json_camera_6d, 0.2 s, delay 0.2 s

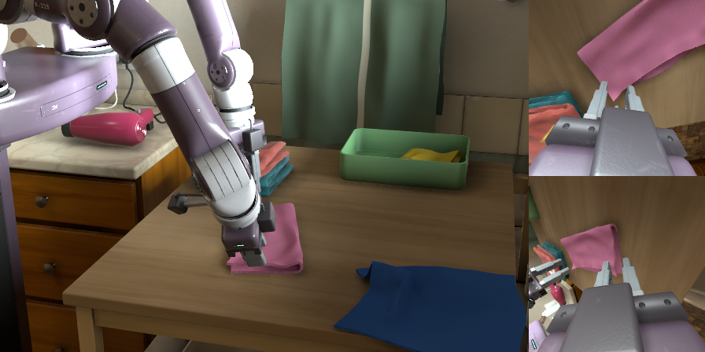R -13 115 1192, 19 54 82, 0 83 -55, 22. L -36 25 1425, 11 96 26, -67 26 -70, 34. Base. Camera 1383, -1 -94 -34
{"right": {"position": [-0.013, 0.115, 1.192], "rotation": [0.981, -0.109, -0.158, 0.003, 0.833, -0.554], "gripper": 0.022}, "left": {"position": [-0.036, 0.025, 1.425], "rotation": [0.736, 0.096, -0.671, -0.669, 0.262, -0.696], "gripper": 0.034}, "base": [0.000, 0.000, 0.000]}

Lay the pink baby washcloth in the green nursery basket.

{"right": {"position": [-0.024, 0.110, 1.150], "rotation": [0.974, -0.127, -0.186, -0.025, 0.757, -0.653], "gripper": 0.028}, "left": {"position": [-0.028, 0.022, 1.404], "rotation": [0.842, 0.078, -0.534, -0.531, 0.297, -0.794], "gripper": 0.041}, "base": [0.000, 0.000, 0.000]}
